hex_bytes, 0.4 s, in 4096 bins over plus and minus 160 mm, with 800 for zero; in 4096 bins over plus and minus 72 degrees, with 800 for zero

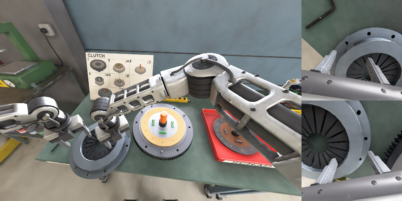R -142 442 193, 0 100 -1, 83 0 55, 76. L -324 444 196, 0 100 -1, 84 0 55, 76. Base. Head 0 45. Camera 493, 0 71 71, 100 0 0

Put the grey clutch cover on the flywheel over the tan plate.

8017FF8838008008004F580180187E8008008004FF800800800800800
